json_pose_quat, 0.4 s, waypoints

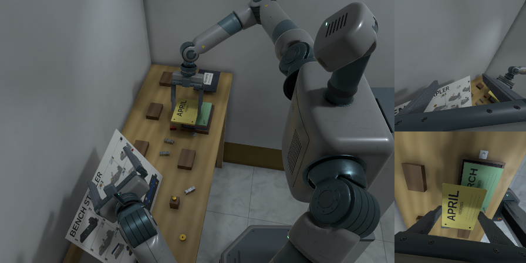R 446 -489 103, 7 34 -94, -98 17 -1, 104. L 634 31 386, 46 -84 -29, -72 -55 43, 128. Base. Camera 369 611 1203, 2 -66 -75, -100 -2 -1
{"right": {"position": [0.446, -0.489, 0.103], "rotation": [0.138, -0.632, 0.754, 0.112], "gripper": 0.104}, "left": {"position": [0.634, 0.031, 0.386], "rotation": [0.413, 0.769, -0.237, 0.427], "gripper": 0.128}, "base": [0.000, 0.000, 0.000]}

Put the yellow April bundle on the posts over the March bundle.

{"right": {"position": [0.395, -0.530, 0.095], "rotation": [0.136, -0.632, 0.754, 0.113], "gripper": 0.100}, "left": {"rotation": [0.412, 0.769, -0.237, 0.428]}}
